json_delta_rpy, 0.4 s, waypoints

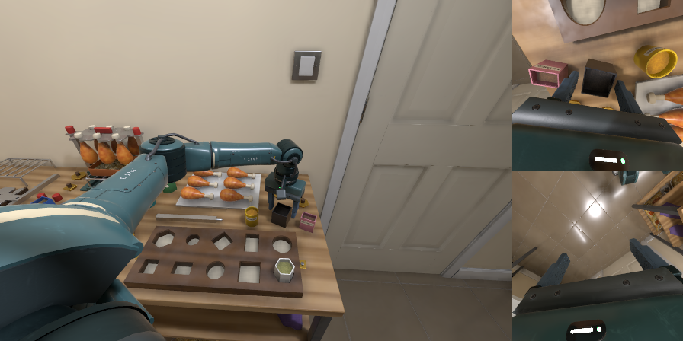R 330 -399 330, 0 0 -100, 0 100 0, 110. L 536 244 51, -1 0 -100, -11 99 0, 67. Base. Head 34 34. Camera 102 50 526, 68 46 -57, 56 -83 0

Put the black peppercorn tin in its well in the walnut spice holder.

{"right": {"position": {"x": -0.1, "y": 0.0, "z": 0.2}}, "left": {"position": {"x": -0.5, "y": 0.2, "z": -9.6}, "rotation": {"roll": 0.1, "pitch": 0.0, "yaw": 0.0}}}
